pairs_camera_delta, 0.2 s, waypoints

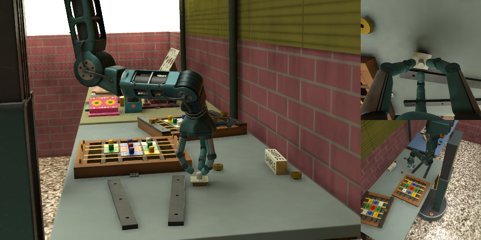R 50 130 1399, 2 98 19, -34 19 -92, 26, tips 0 -22 152, 19 11 152, -18 11 152. Base. Camera 438, -3 -98 -19

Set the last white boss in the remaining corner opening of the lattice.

position x=+0 y=+9 z=+2 rotation rx=+0.0 ry=+0.0 rz=-0.1 grip=-6 thumb thumb_x=+0 thumb_y=+3 thumb_z=-1 index index_x=-4 index_y=-2 index_z=-1 middle middle_x=+3 middle_y=-2 middle_z=-1 | base forward=+0 left=+0 turn_left=+0.0
